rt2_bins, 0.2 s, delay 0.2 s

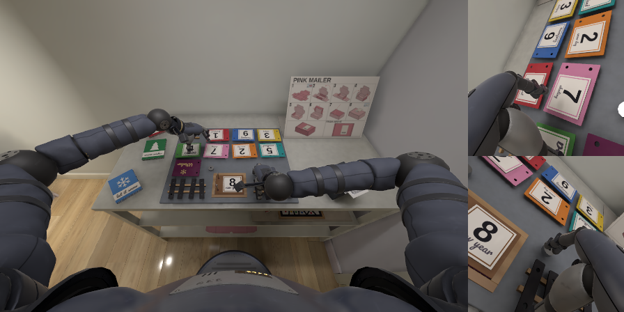R 423 -96 51, 3 0 -100, 100 6 3, 96, tips 15 -8 124, 23 102 125, 6 103 125, -10 40 67, -21 39 59. L 599 159 90, 1 -1 -100, -71 71 -1, 94, tips 15 8 124, 23 -99 126, 6 -102 125, -10 -40 66, -21 -39 60. Base. Head 0 52. Camera 125 0 616, 61 0 -79, 0 -100 0

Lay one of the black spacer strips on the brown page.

0 128 128 128 128 129 128 2 128 128 128 128 128 128 128 128 128 128 128 128 128 128 128 128 128 128 128 128 128 6 128 128 128 128 128 128 128 128 128 128 128 128 128 128 128 128 128 128 128 128
